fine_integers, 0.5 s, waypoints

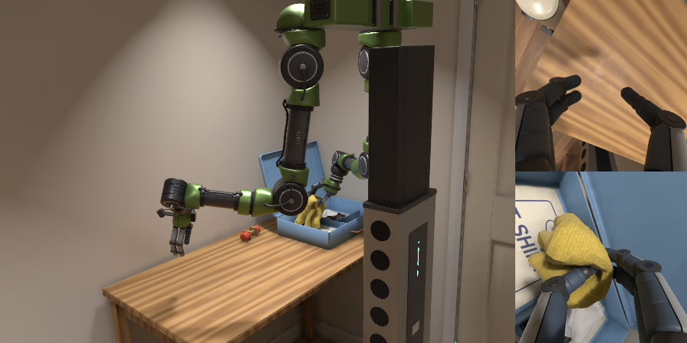R 507 -378 143, 77 20 -61, 64 -23 73, 0, tips 0 -7 144, 12 10 147, -12 8 146. L 435 425 200, 19 -3 -98, 50 -86 12, 52, tips 0 35 145, 12 -34 146, -12 -34 146. Base. Camera -731 1243 782, 68 -69 -24, -72 -69 -5
50712,-37756,14256,18950,16496,11060,0,0,-689,14360,1152,960,14689,-1151,785,14576,43478,42519,19990,29447,8046,2779,5229,0,3546,14497,1152,-3413,14639,-1152,-3374,14625,0,0,0

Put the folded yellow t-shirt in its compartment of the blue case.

48056,-31410,12490,18573,16666,10325,0,0,107,14009,1151,26,14318,-1151,87,14284,43474,42547,19975,29448,8047,2776,5279,0,3499,14503,1152,-3412,14644,-1151,-3406,14630,-3,25,2
